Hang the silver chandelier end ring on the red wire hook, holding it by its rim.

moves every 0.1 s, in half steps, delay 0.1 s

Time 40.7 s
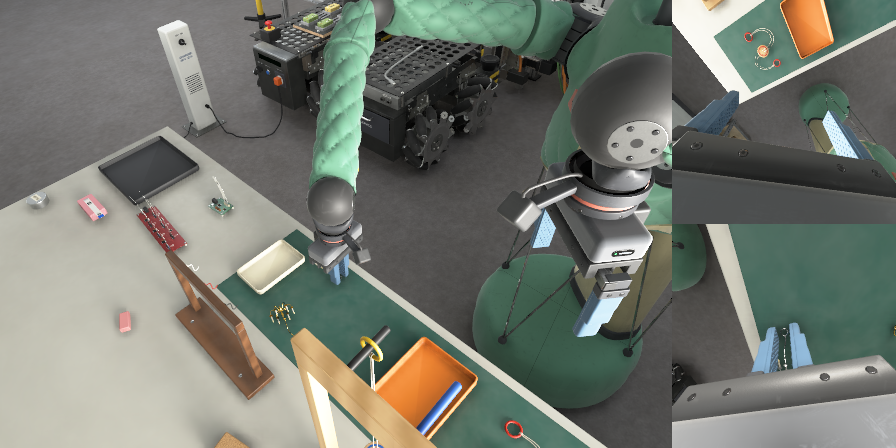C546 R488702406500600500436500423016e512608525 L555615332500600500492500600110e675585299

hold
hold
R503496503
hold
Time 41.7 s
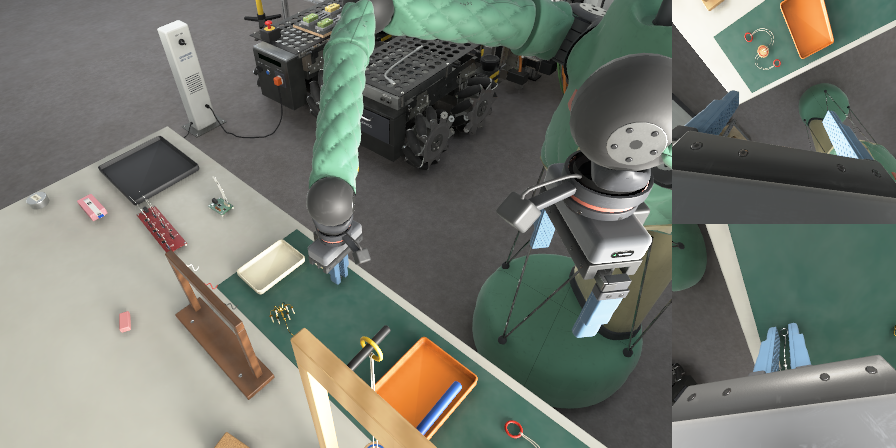C546 R488703406500600500436500423010e512608525 L555615332500600500492500600110e675585299

hold
R501498502500500500497
hold
R503498503500500500497
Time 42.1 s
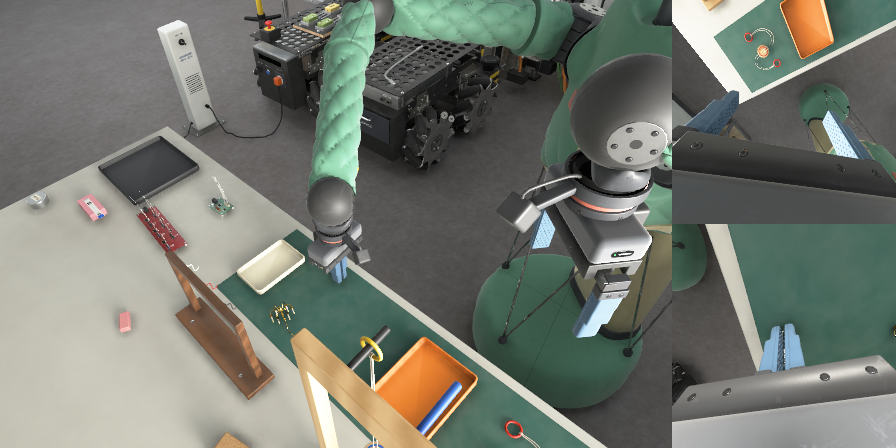C546 R488703406500600500436500423005e512608525 L555615332500600500492500600110e675585299

hold
hold
hold
hold
R501498502500500500508
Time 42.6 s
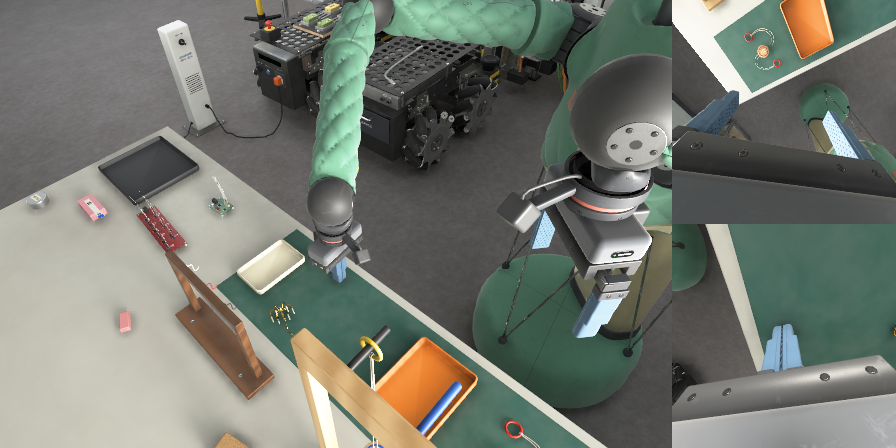C546 R488703406500600500436500423001e512608525 L555615332500600500492500600110e675585299

hold
hold
hold
R501496502505500506500
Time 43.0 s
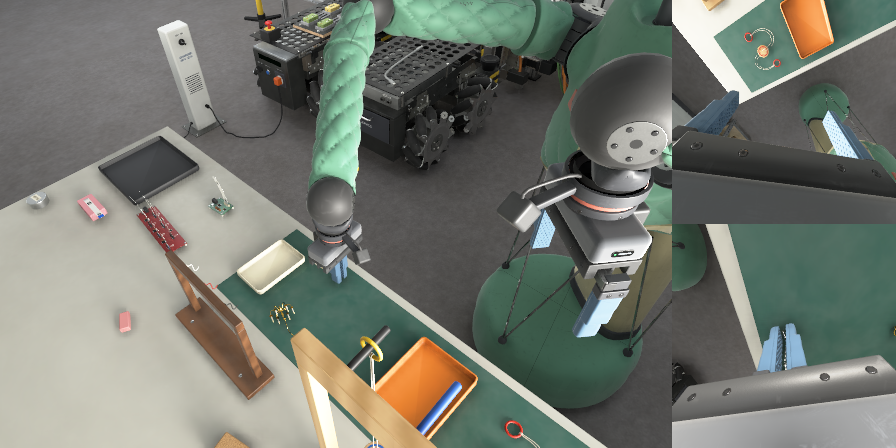C546 R488703406500600500436500423007e512608525 L555615332500600500492500600110e675585299

R500494503514500517500
R500492503520500525500
R499490506523500528500
R499490506523500528500
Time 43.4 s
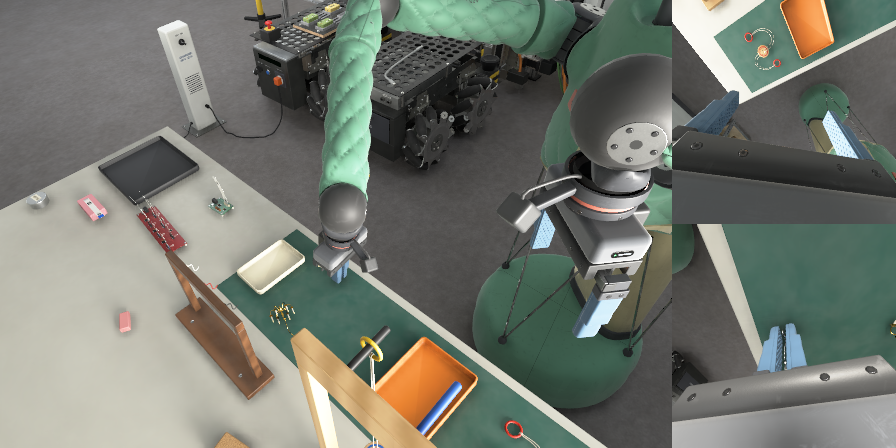C546 R487702407482597515436500423007e516600516 L555615332500600500492500600110e675585299

R498488504523500528500 L503496503
R498490504523498528500
R498490504523500528500
R500490503523500528500
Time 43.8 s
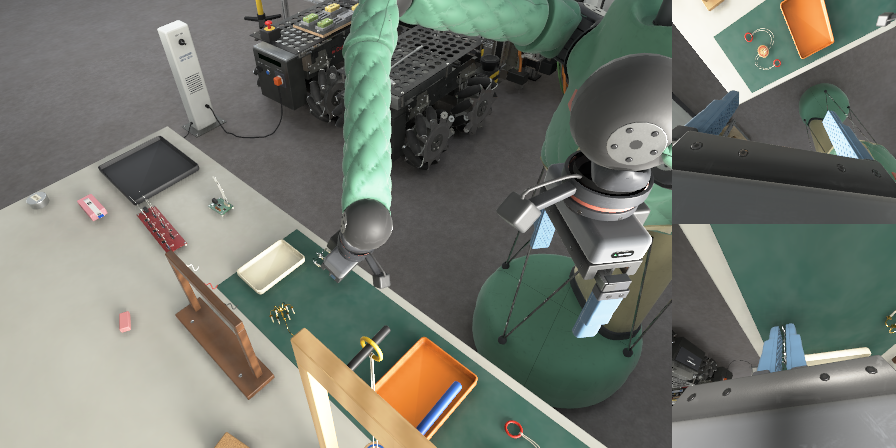C546 R486700407463588531436500423007e522592503 L555615332500600500492500600110e674585299

R501490504523500528500e517508436
R499490506523500528500e505530452
R501494504523500528500e501540455
R500494503518500522500e503534459
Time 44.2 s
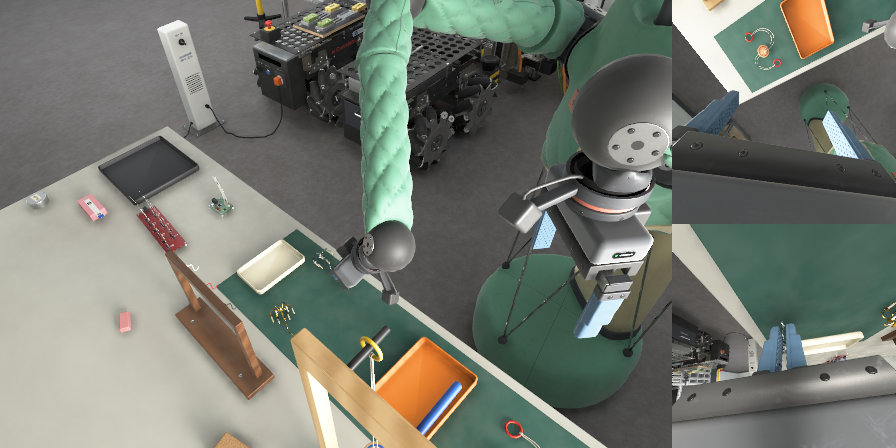C546 R486699408449575543436500423007e525593494 L555615332500600500492500600110e674585299

hold
R501494502
hold
hold
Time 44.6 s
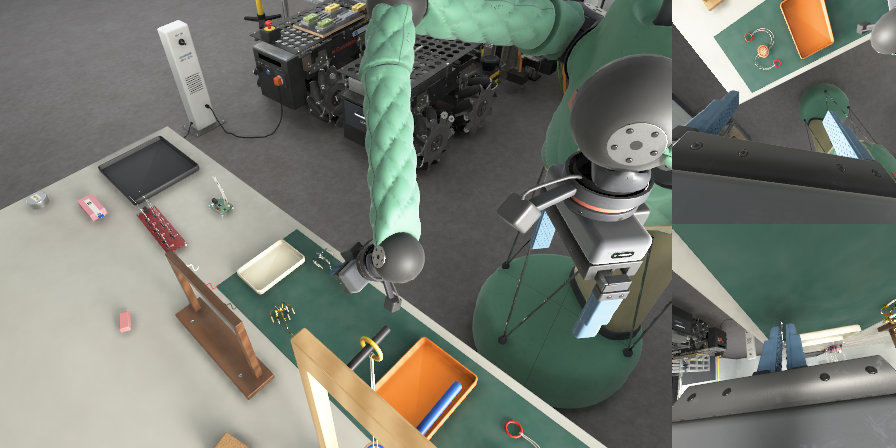C546 R486699408446571545436500423007e525594492 L555615332500600500492500600110e674585299

R503500503e493524495
R503500503500500500497e489532499
Re490528498
hold
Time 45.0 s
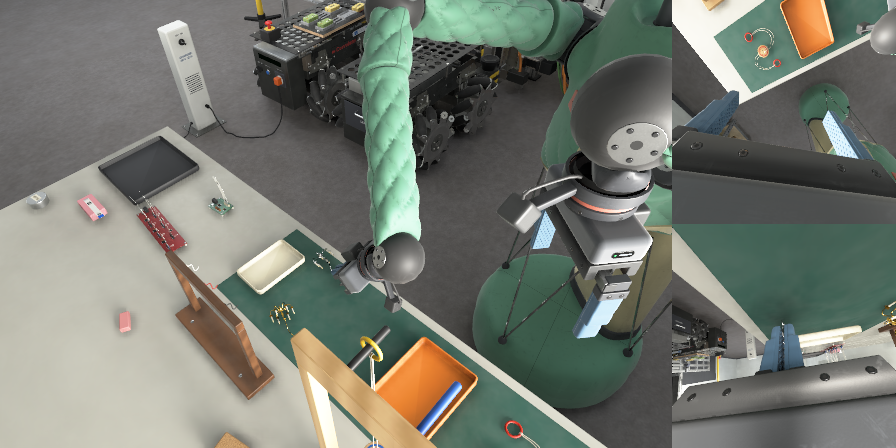C546 R486699408446571545436500423001e523597493 L555615332500600500492500600110e674585299

R501496502
hold
hold
hold
R498480507488502492500
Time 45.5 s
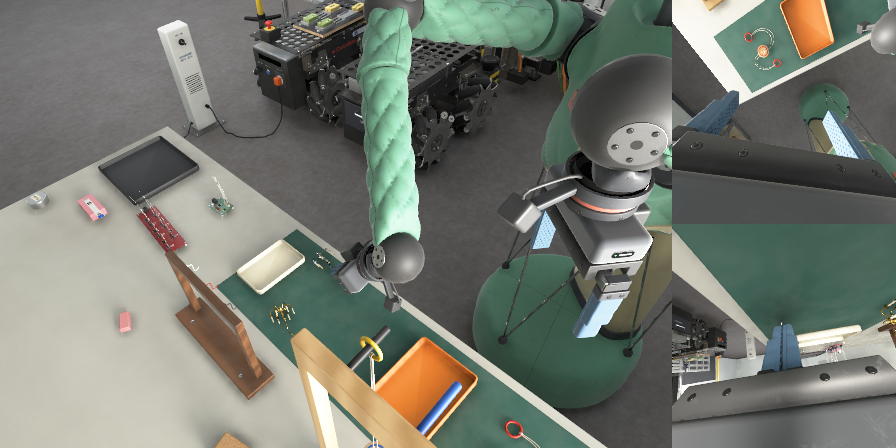C546 R486699408446572545436500423001e523597493 L555615332500600500492500600110e674585299

R495460512478504482500
R490452519472506479500
R490456519472506479500
R485460520472506479500
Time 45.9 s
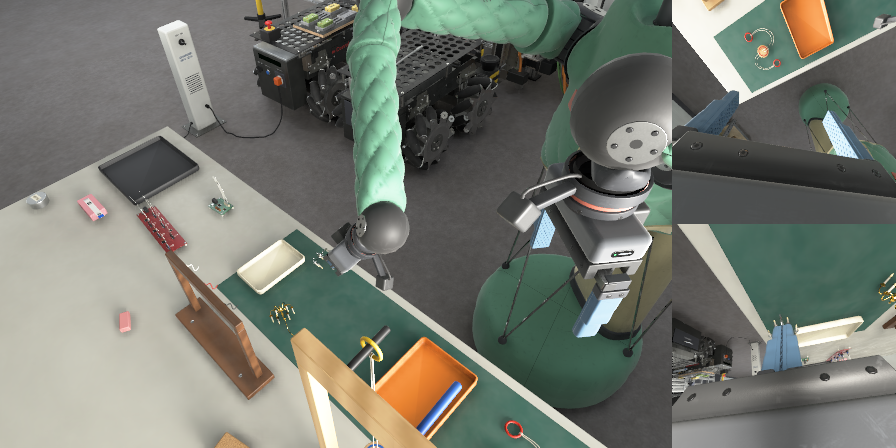C546 R484690411460586531432495426001e519596510 L555615332500600500492500600110e675585299

R484464521472506479500
R480468527471506477500
R479470528472504479500
R478468523475504482500
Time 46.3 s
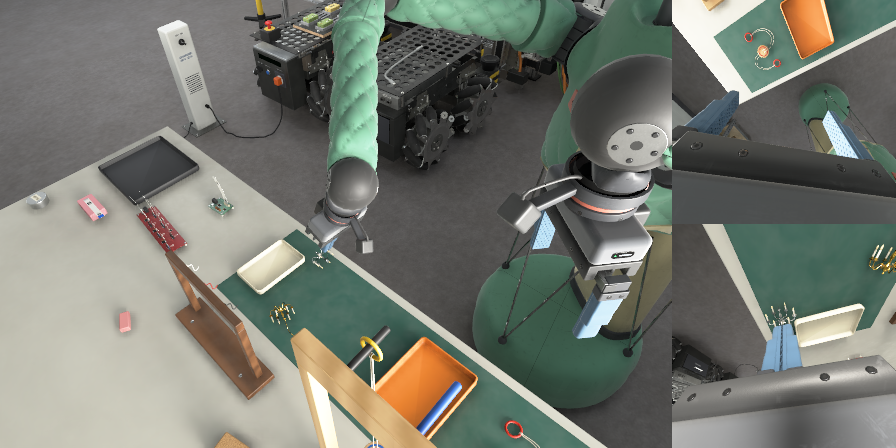C546 R479684416475596514429492430001e514599528 L555615332500600500492500600110e675585299

R479464515480504485500
R480456501487502490500
R480454488493502495500
R477458475491502492500
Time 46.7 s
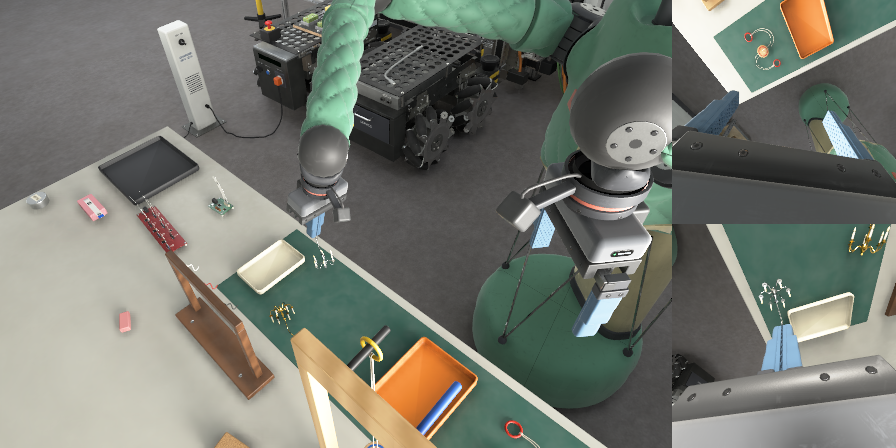C546 R475676416482598506427490432001e513601534 L555615332500600500492500600110e675585299

R466462468484504487500
R462474467476504483500
R464482465472504479500
R464484465472506479500
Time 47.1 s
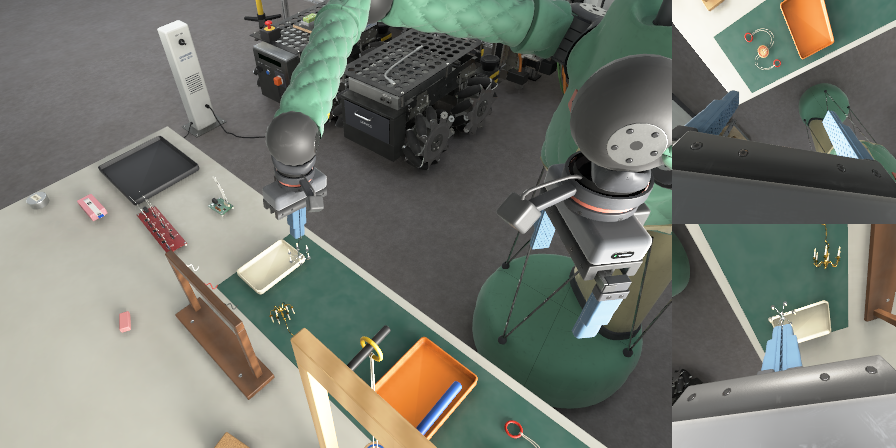C546 R467671408494599491424490436001e511608533 L555615332500600500492500600110e674585299

R463484461471506480500
R463484461471506480500
R464484462472506479500
R462482464469506479500
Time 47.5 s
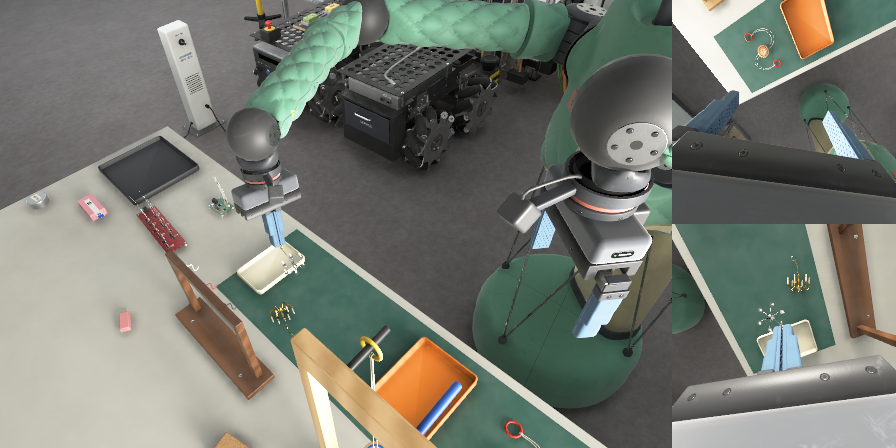C546 R458667398511594469419490443001e509619530 L555615332500600500492500600110e675585299

R462482464471506480500
R461484462473506480500
R463486458476504483500
R467492463485502491500
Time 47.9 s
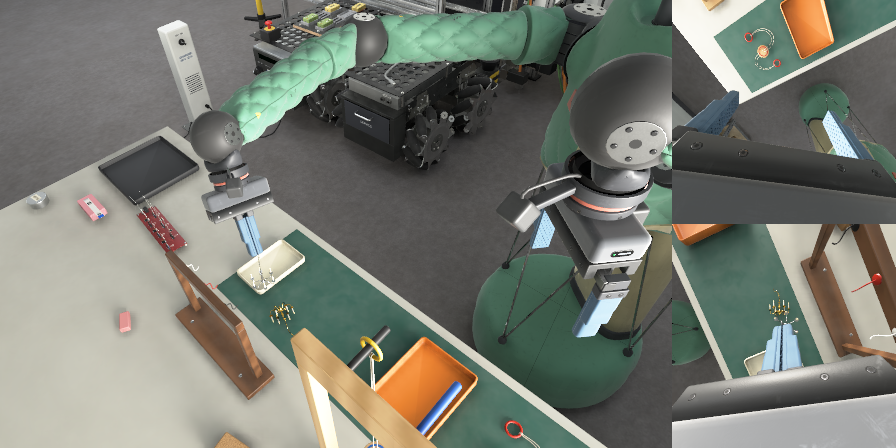C546 R450665391521586453416491447001e509629522 L555615332500600500492500600110e675585299

R469494469492502496500
R473492470
R477494478
R487496487
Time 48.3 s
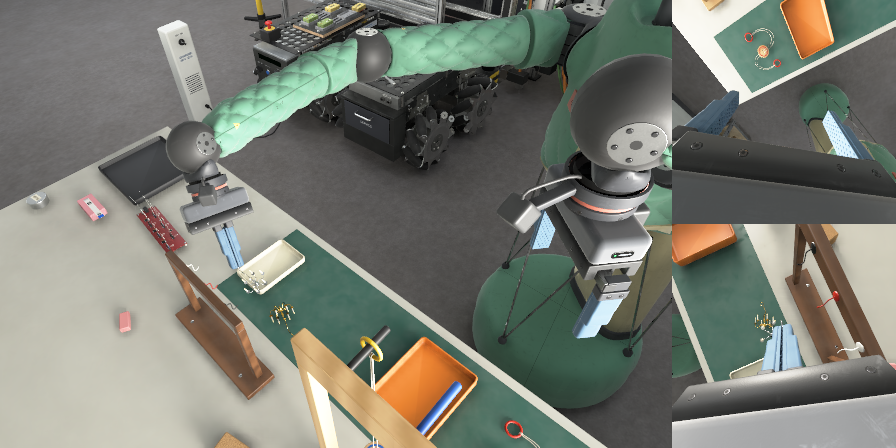C546 R444664384523583450415491448001e511630511 L555615332500600500492500600110e675585299

hold
hold
hold
hold
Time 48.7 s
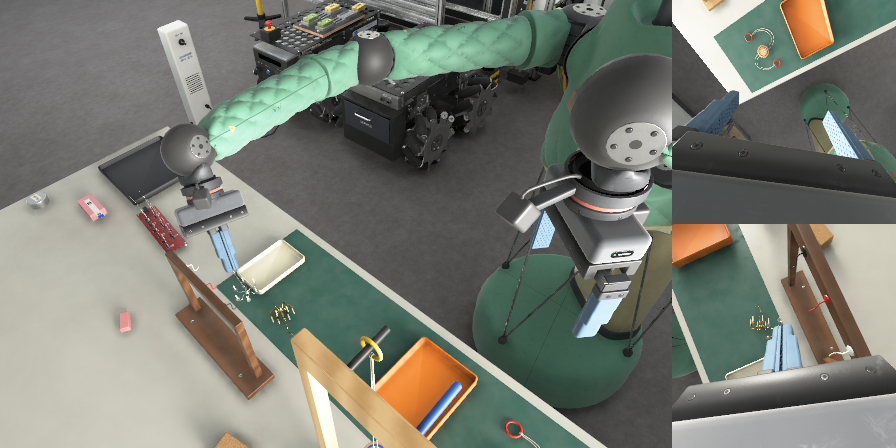C546 R443665384522584450415491448001e511630510 L555615332500600500492500600110e675585299

hold
hold
hold
hold
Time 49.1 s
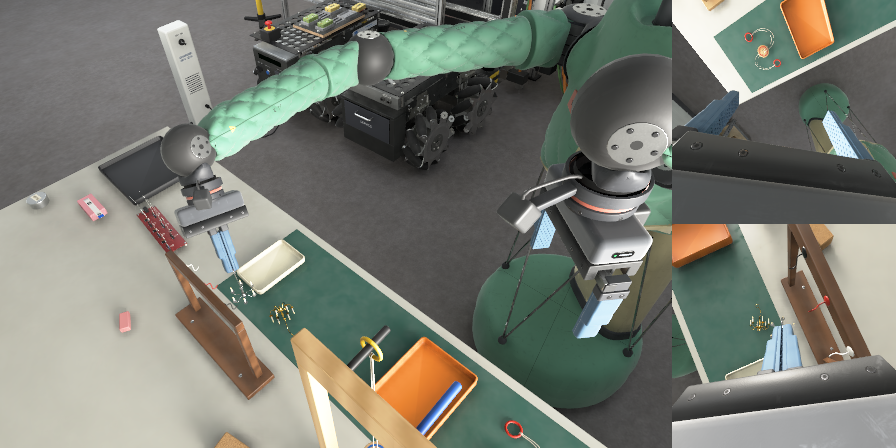C546 R443665383522584450415491448001e511630509 L555615332500600500492500600110e675585299

hold
hold
hold
hold
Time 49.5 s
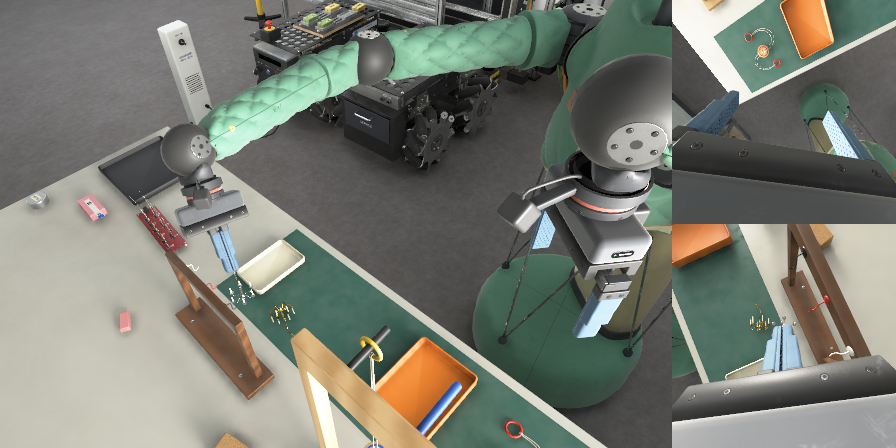C546 R443665383522584450415491448001e511630510 L555615332500600500492500600110e675585299

hold
hold
hold
hold
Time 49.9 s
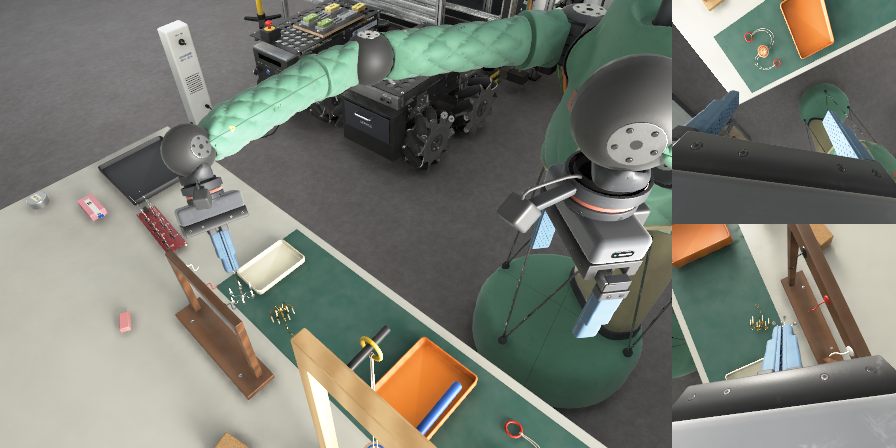C546 R443665383522584450415491448001e511630510 L555615332500600500492500600110e675585299

hold
hold
hold
hold
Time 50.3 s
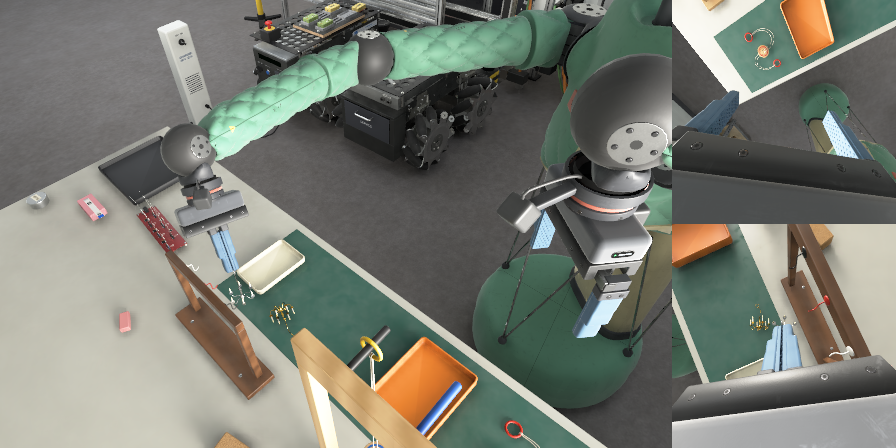C546 R443665383522584450415491448001e511630510 L555615332500600500492500600110e675585299

R501496502
R497496497
R496496495
R495496494
R493496495
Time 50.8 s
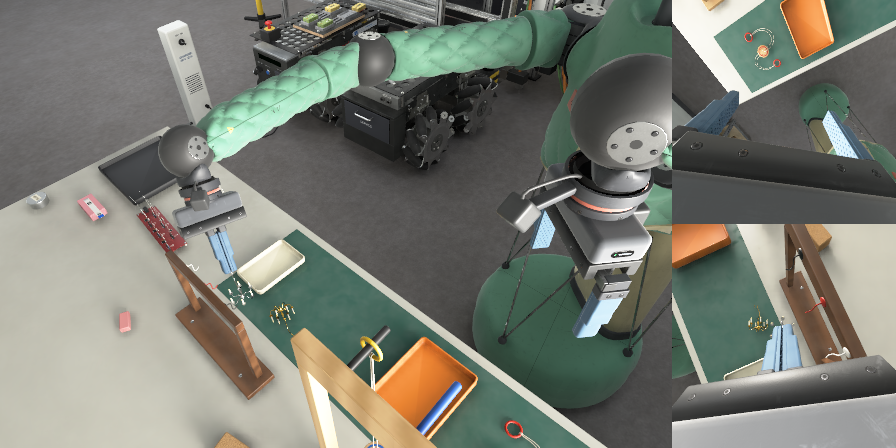C546 R441665382522584450415491448001e512630506 L555615332500600500492500600110e675585299

R495496494
R496496495500500500500
R496496495
R493496495
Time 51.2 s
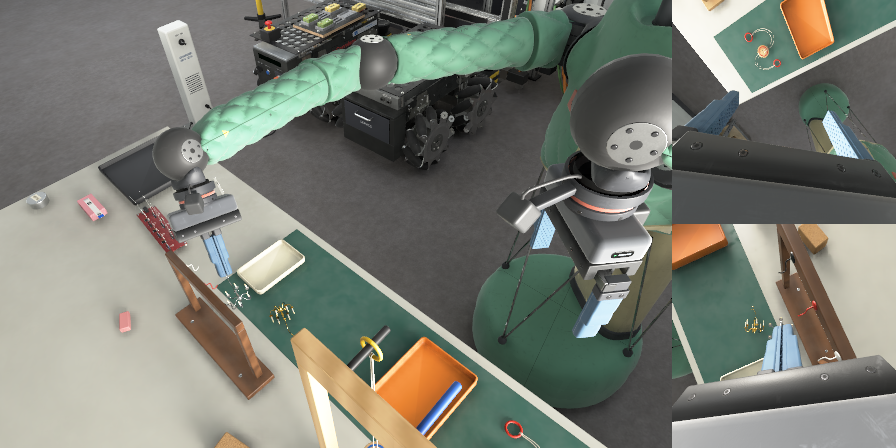C546 R440665381522584450415491448001e513630502 L555615332500600500492500600110e675585299

R495496494
R498496494
R496496495
R496496498
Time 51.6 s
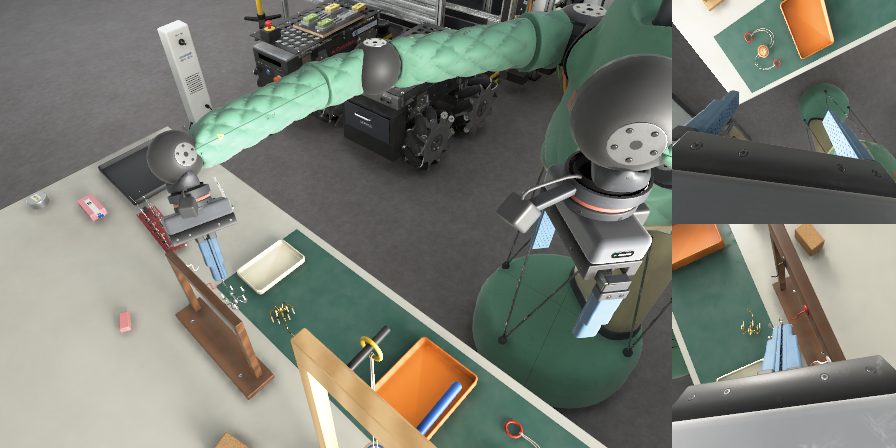C546 R438664378523584450415491448001e515630497 L555615332500600500492500600110e675585299

R497498497
R497498497
R499498498
R500500500
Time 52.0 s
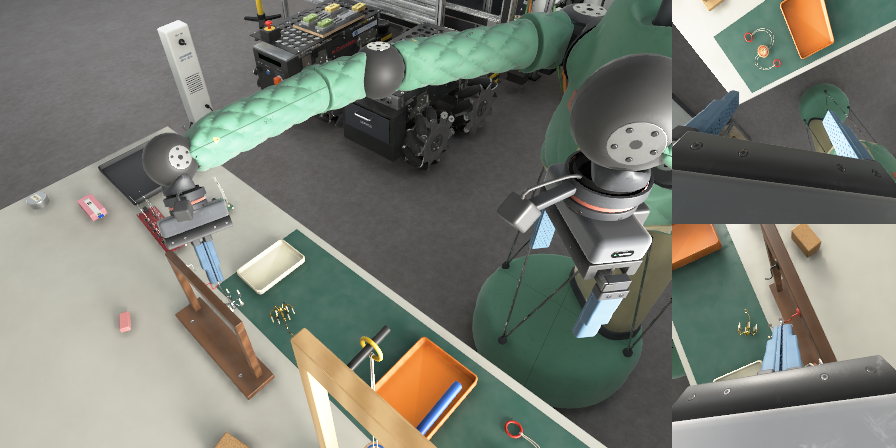C546 R436665377522584450415491448001e516630492 L555615332500600500492500600110e675585299

R503502500
R503504500
R501502502
R504500502
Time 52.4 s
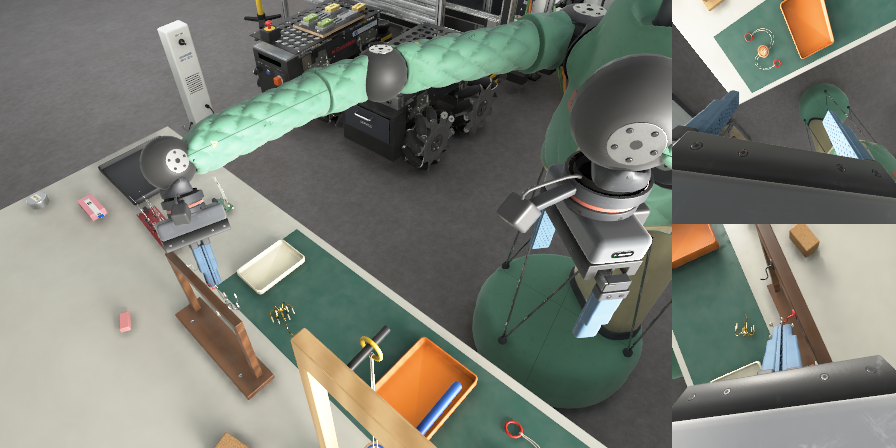C546 R436666376522584450415491448001e517631490 L555615332500600500492500600110e675585299

R505498503
hold
hold
hold
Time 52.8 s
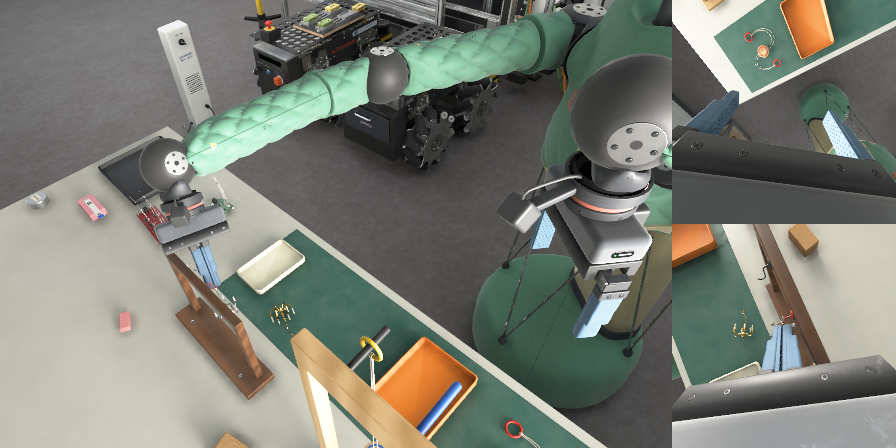C546 R435666376522584450415491448001e517631489 L555615332500600500492500600110e675585299

hold
hold
hold
L492498509500510497497
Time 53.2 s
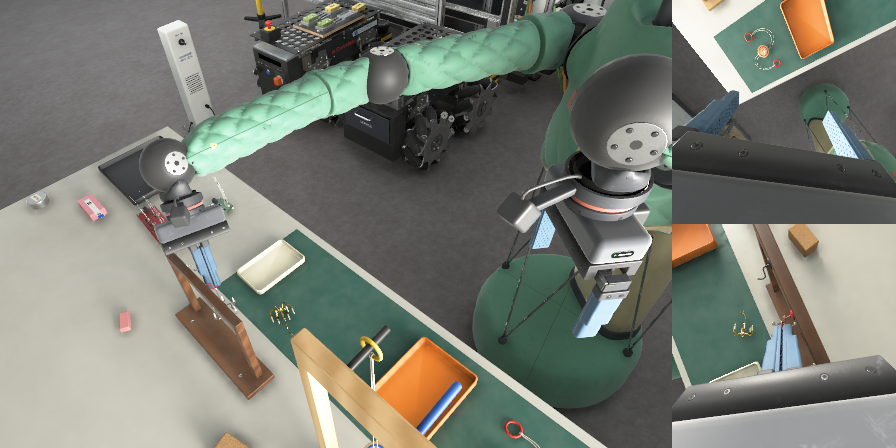C546 R435666376522584450415491448001e517631489 L555615332500600500492500600110e675585299

L480498514499520493488e456478503
L464504522498534488500e446428529
L453506531499548486481e435390553
L447508536497554484500e416404549
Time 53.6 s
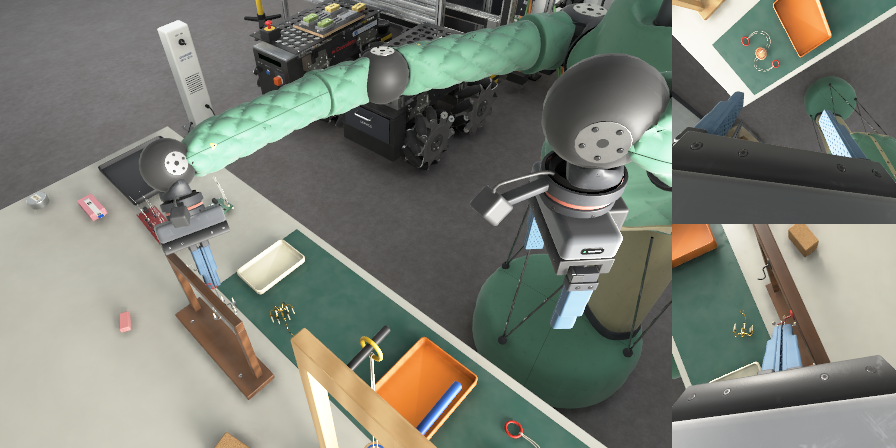C546 R436666376522584450415491448001e517631489 L548616335508600499516500599090e666571305

L447512533494556484491e400444530
L449518529493556485500e400468520
L448520528493556485492
L449522529491556486500
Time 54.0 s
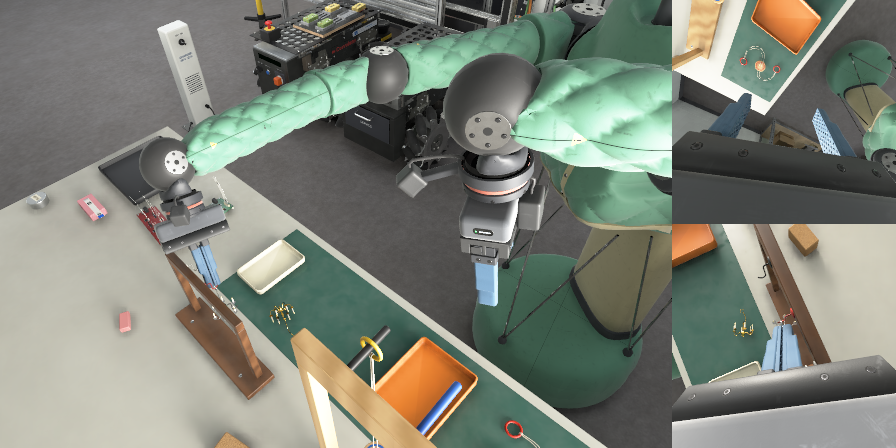C546 R435666376522584450415491448001e517631489 L537619341517598490550500586073e648561311

L451524532487556487491
L455524530485556489500
L453528531487556490491
L453530528485554491500
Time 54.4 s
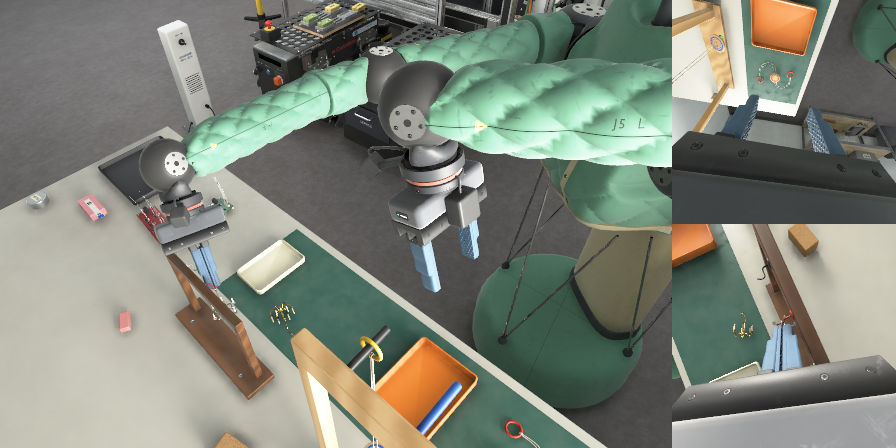C546 R435666376522584450415491448001e517630490 L525626348519594471584499554055e632556317

L454534525484556493492
L452534527483556496500
L452536527483556498491
L450538528482558500500
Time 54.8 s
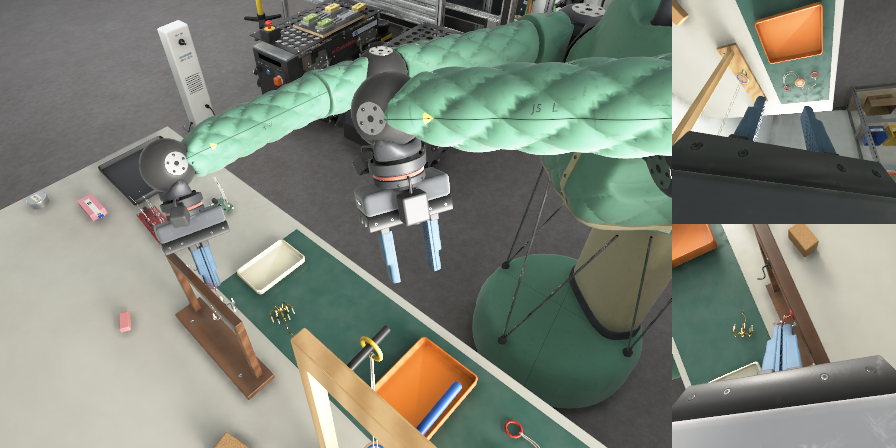C546 R435666376522584450415491448001e517630490 L516633352510589456598499521038e620553322

L449540526483556501492e438534494
L448544528481556502500e439544486
L445548525483556504491e445534493
L444546526482556507500e450520502
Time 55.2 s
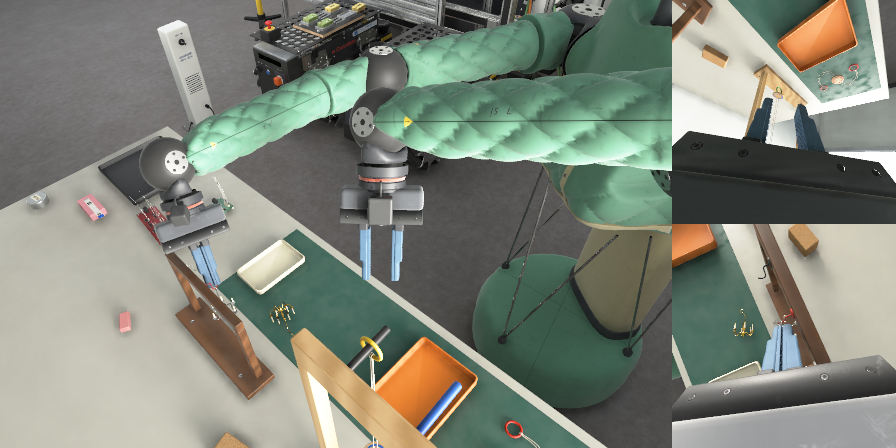C546 R435666376522584450415491448001e517630489 L504643358489583445598499479021e610558322

L440546528484558508491
L436548529485558510500
L432552528485558513500
L429554527486556514500
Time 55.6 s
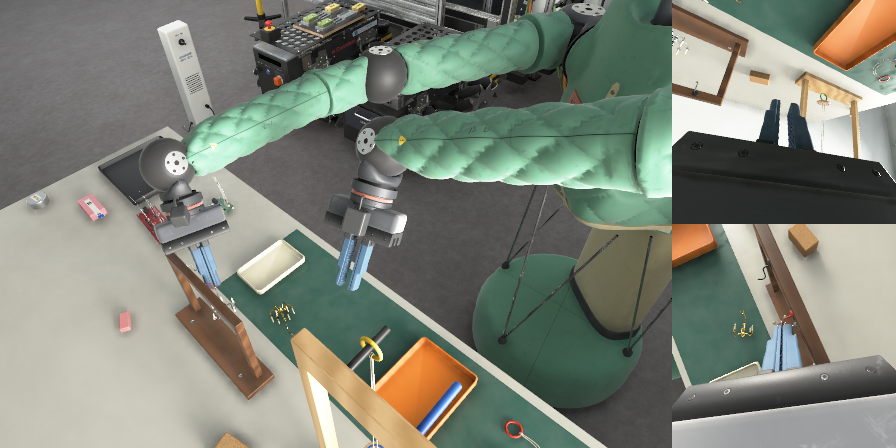C546 R435666376522584450415491448001e517630490 L490654363461574446581499441012e602562322

L425554528489556515500e454550486
L418558529490558516500
L416558528493556516500
L411560527494556518500
